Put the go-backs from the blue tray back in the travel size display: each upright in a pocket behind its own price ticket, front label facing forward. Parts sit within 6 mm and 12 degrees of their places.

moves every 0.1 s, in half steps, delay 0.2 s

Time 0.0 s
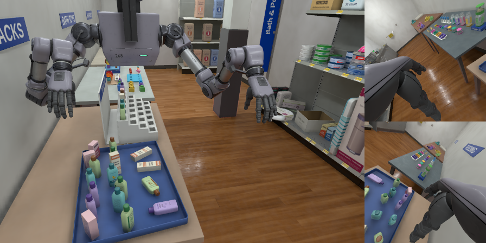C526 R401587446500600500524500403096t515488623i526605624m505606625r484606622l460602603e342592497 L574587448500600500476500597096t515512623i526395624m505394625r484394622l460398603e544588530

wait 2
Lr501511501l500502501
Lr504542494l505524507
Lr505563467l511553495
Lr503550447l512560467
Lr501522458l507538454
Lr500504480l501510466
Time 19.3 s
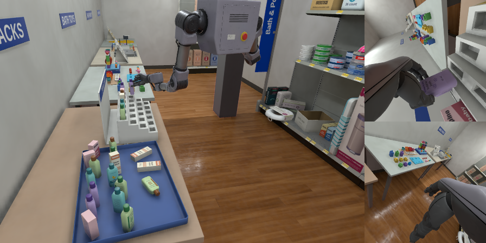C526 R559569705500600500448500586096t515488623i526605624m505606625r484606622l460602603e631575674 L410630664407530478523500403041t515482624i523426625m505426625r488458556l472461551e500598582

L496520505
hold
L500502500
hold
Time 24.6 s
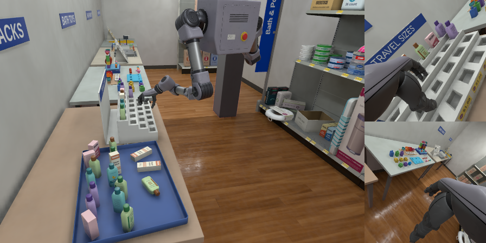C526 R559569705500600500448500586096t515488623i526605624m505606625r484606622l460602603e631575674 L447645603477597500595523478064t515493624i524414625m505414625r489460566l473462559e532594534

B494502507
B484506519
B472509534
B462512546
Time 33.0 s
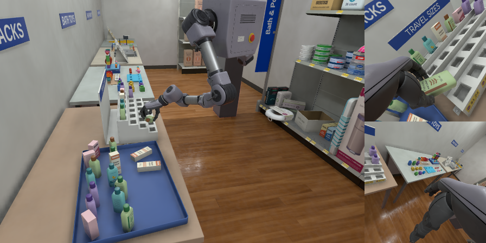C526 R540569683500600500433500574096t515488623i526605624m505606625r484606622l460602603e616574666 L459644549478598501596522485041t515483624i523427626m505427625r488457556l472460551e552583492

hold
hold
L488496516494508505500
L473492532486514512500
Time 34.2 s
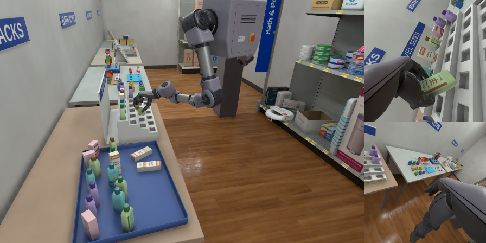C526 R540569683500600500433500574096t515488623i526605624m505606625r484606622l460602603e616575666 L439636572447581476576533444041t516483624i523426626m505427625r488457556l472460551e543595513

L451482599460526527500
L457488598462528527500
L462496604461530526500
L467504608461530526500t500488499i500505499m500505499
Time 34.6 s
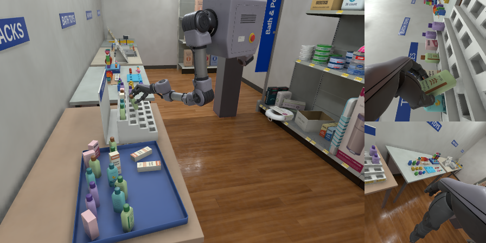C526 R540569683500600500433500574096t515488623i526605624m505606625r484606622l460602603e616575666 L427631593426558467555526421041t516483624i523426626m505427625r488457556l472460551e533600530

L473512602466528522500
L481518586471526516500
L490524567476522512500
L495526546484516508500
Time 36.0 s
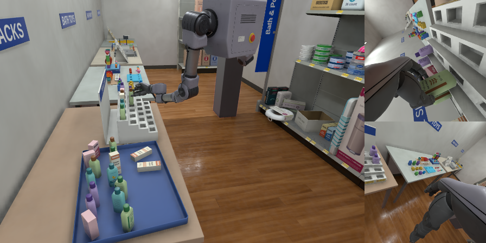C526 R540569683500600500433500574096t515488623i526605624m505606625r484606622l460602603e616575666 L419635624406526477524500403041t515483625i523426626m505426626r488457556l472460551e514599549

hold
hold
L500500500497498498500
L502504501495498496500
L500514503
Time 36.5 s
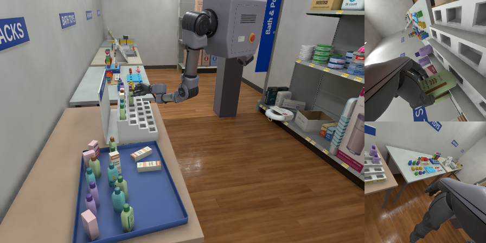C526 R540569683500600500433500574096t515488623i526605624m505606625r484606622l460602603e616575666 L419635624406526477524499403041t515483625i523426626m505426626r488457556l472460551e514599549

L500526500
L500536500
L500538500
L500524500
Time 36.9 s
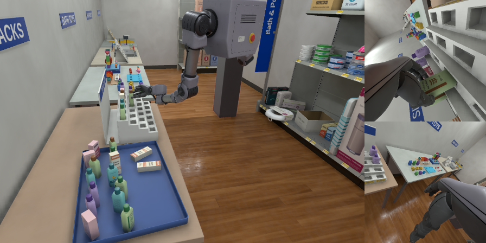C526 R540569683500600500433500574096t515488623i526605624m505606625r484606622l460602603e616575666 L419639624407527476525498403041t515483625i523426626m505426626r488457556l472460551e513599550

L500508500
hold
hold
L500502500t500491499i500504499m500504499
L500506500t500497500i500501500m500501500
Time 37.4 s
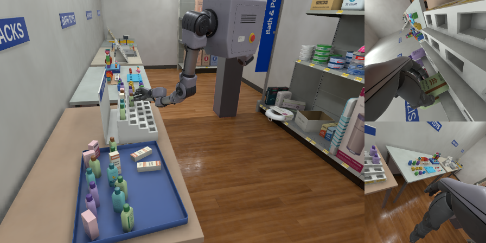C526 R540569683500600500433500574096t515488623i526605624m505606625r484606622l460602603e616575666 L419643624407527476525498403041t515483625i523426626m505426626r488457556l472460551e510598550

L500506500t500501500i500499500m500499500
L500504500
Lt500501500i500499500m500499500
L502498501i500499500m500499500
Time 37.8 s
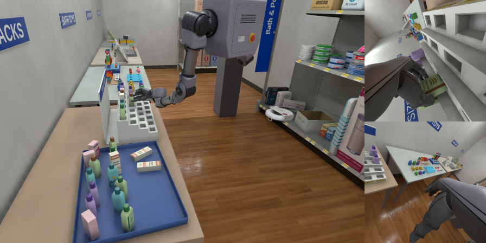C526 R540569683500600500433500574096t515488623i526605624m505606625r484606622l460602603e616575666 L419644624407527476524498403043t515484625i523425626m505426626r488457556l472460551e510598550

L512488504t500503500i500497500m500497500
L522476507500498500500t500505500i501493500m500493500r500501503l500501502
L522456504503494502500t500504500r500502506l500501504
L509436494507490508500t500502500i500497500r500503507l500501504
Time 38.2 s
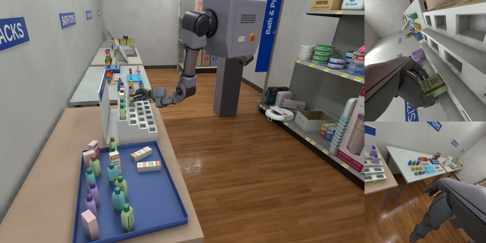C526 R540569683500600500433500574096t515488623i526605624m505606625r484606622l460602603e616575666 L420643625407527476524498403046t515485625i523424626m505424626r488457556l472460551e511598550

L484420478510482513500r500501506l500501504
L462408464514476518500t500499500r500500504l500501504
L447404453517472520500l500501503
L443404445520470520500l500501502
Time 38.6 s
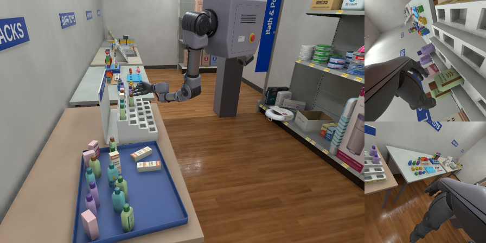C526 R540569683500600500433500574096t515488623i526605624m505606625r484606622l460602603e616575666 L421630623408524470532504405056t515489625i524418626m505418626r489460563l473461556e517599551

L446408442521470518500r500500501
L448406436523470520500
L453408430524468518500
L458414426527468518500
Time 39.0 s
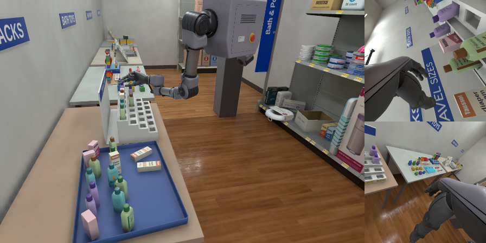C526 R540569683500600500433500574096t515488623i526605624m505606625r484606622l460602603e616575666 L410609611413517453550524416055t515488625i524418626m505418626r489460565l473462559e512599549

L463418420531468518500
L465418409534466518500
L473428402535466516500
L481444401539466514500
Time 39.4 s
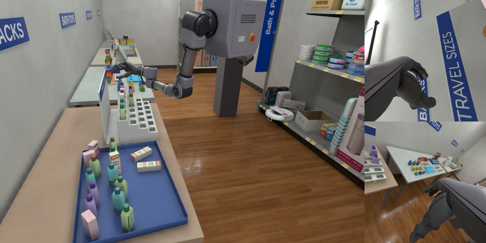C526 R540569683500600500433500574096t515488623i526605624m505606625r484606622l460602603e616575666 L399587591426519436564550441055t515488625i524418626m505418626r489460566l473462559e502598546

L488462396543466512500
L493482395543468509500
L503510392544470505500
L510532390546470502500
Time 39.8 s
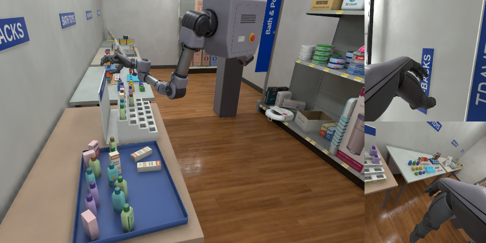C526 R540569683500600500433500574096t515488623i526605624m505606625r484606622l460602603e616574666 L396577568440534427568569476055t515488625i524418626m505418626r489460566l473462559e494597538

L516554395542470497500
L521568401539472494500
L527578403537474490500
L531578411533476490500
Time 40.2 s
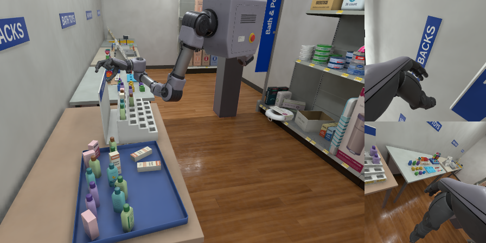C526 R540569683500600500433500574096t515488623i526605624m505606625r484606622l460602603e616574666 L398584548454555431569571510055t515488625i524418626m505418626r489460566l473462559e491596527

L535580414528474489500
L541582411528472486500
L545576413525470486500
L546574415524468485500
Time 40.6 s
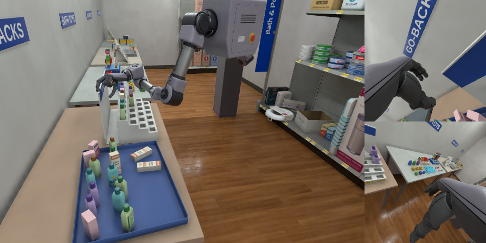C526 R540569683500600500433500574096t515488623i526605624m505606625r484606622l460602603e616574666 L407605525473577442569557544055t515488625i524418626m505418626r489460566l473462559e494593505

L545572416526466485500
L536566425531466486500
L517554450537466488500
L495540484542468491500
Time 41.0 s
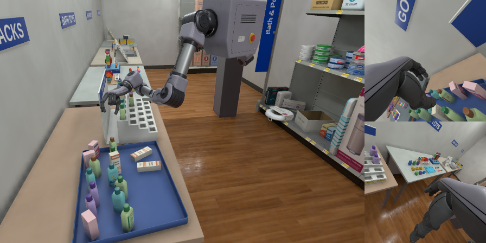C526 R540569683500600500433500574096t515488623i526605624m505606625r484606622l460602603e616574666 L418621508495589455560539570055t515488625i524418626m505418626r489460566l473462559e493584487

L475538516544470495500
L466546532544472498500
L473566530531482498500
L484584518517490500500
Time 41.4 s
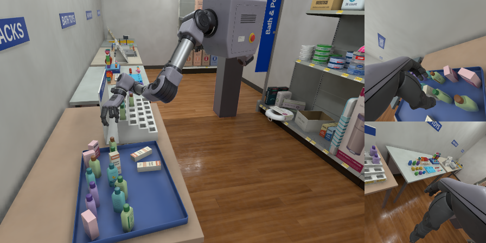C526 R540569683500600500433500574096t515488623i526605624m505606625r484606622l460602603e616574666 L417630505506598481545514588055t515488625i524418626m505418626r489460566l473462559e485577481

L499578512
L504560505
L503534502500502500500
hold
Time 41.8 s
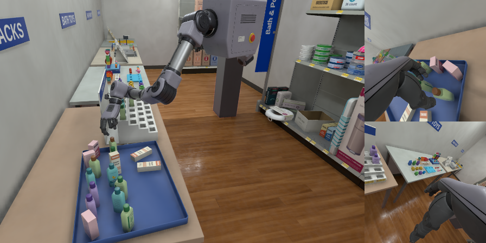C526 R540569683500600500433500574096t515488623i526605624m505606625r484606622l460602603e616575666 L413646511508600497536500593055t515488625i524418626m505418626r489460566l473462559e486583490

hold
hold
hold
hold
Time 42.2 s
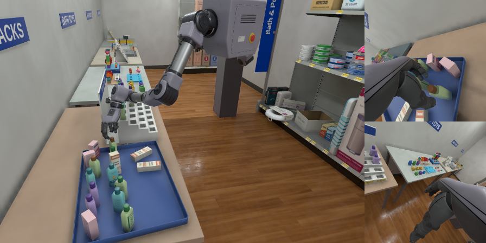C526 R540569683500600500433500574096t515488623i526605624m505606625r484606622l460602603e616575666 L413650511508600497536500593055t515488625i524418626m505418626r489460566l473462559e487585493

L501514498t500498500i500503500m500504500
L501528498t500496500i500505500m500506500
L500530500
L499522502t500496500i500505500m500506500
L500512500t500496500i499506500m500506500
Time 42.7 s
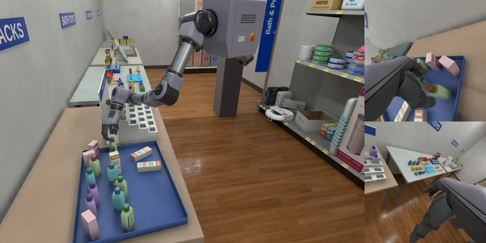C526 R540569683500600500433500574096t515488623i526605624m505606625r484606622l460602603e616575666 L414654511508600497536500593050t515487625i523421626m505421626r489460566l473462559e488587494

Lt500496500i499506500m500506500
Lt500495500i499506500m500506500
L500500500t500495500i499506500m500506500
Lt500494499i499506499m500506499
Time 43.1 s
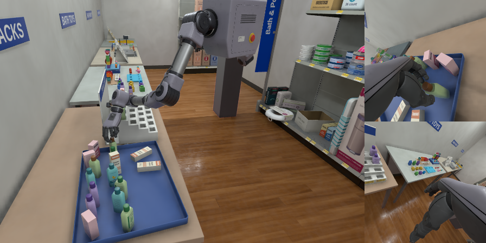C526 R540569683500600500433500574096t515488623i526605624m505606625r484606622l460602603e616575666 L414657511508600497536500593038t515482625i523428626m505428626r489460566l473462559e489588496

Lt500494499i499506499m500506499
Lt500494500i499506500m500506500
Lm500505500
Lt500496500i500504500m500505500
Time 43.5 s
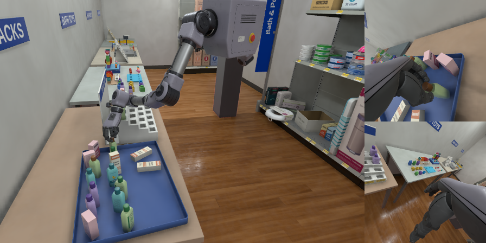C526 R540569683500600500433500574096t515488623i526605624m505606625r484606622l460602603e616575666 L414657511508600497536500593024t515475624i522435625m505436625r489460566l473462559e489588496

Lt500495500i499506500m500505500
Lt500499500m500500499
Lt500494499i500502499m500502499
Lt501489497i500502498m500503498r500500498l500500499
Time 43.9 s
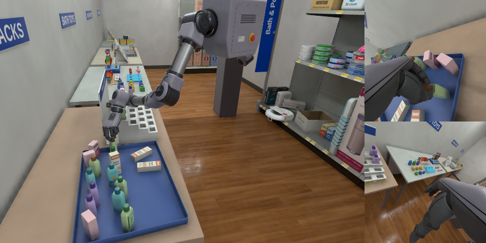C526 R540569683500600500433500574096t515488623i526605624m505606625r484606622l460602603e616575666 L414657511508600497536500593016t515472625i522440626m505441626r489460566l473462559e489588496

Lr500500497l500500497
Lt501491497i500504498m500504498
L500496500r500500497
L500472500m500505498r500500497l500500498
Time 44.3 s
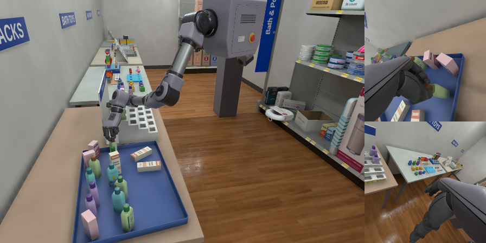C526 R540569683500600500433500574096t515488623i526605624m505606625r484606622l460602603e616575666 L414657511508600497536500593015t515470625i522440625m505440625r489460564l473462557e489588496

L500444500l500500498
L506420505500506500500t501491498r500500497l500500498
L519408514500516500500t501489498i500505499m500505498l500499498
L541416528500532500500t501488497m500506498r500499497l500499498
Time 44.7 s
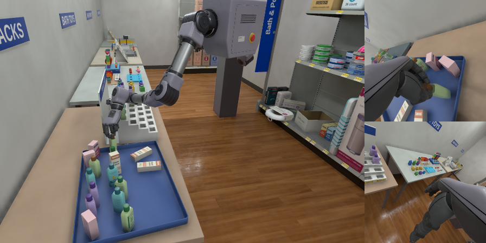C526 R540569683500600500433500574096t515488623i526605624m505606625r484606622l460602603e616575666 L414648511507600497537500593015t515470624i522440625m505441625r489460561l473462555e487583489

L563436542498548499500i500506499l500499498
L576466549500556497500t501489497r500499498
L573486549501556498500r500499499l500499499
L572496551502556501500
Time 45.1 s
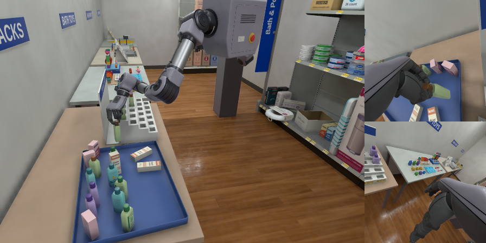C526 R540569683500600500433500574096t515488623i526605624m505606625r484606622l460602603e616575666 L422633517506600495557501582014t515470624i522440625m505441625r488459557l473461552e490578480

L572500551502556501500
L567500550500556500500
L563498552500558500500
L552498554502558501500
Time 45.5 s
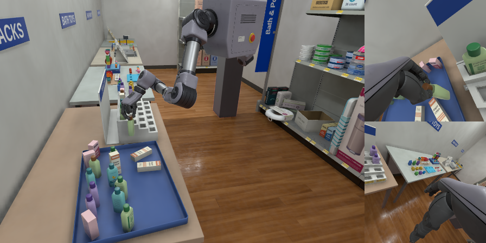C526 R540569683500600500433500574096t515488623i526605624m505606625r484606622l460602603e616575666 L438631528503600493586501551014t515470624i521441626m505441626r488458556l472460551e510584480

L545498556503558500500
L536498559503558500500
L526498559503556500500
L519498562503556500500
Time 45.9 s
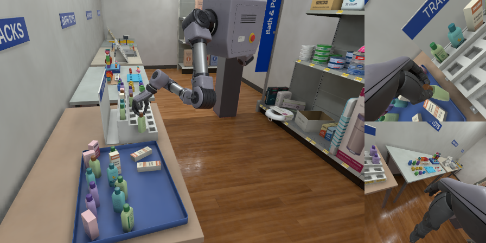C526 R540569683500600500433500574096t515488623i526605624m505606625r484606622l460602603e616575666 L450630539500600492600501509013t516470624i521442625m505440626r488458556l472460551e531587485

L512498564503556500500
L507498565503558500500
L501496566503558500500
L496496569503558500500
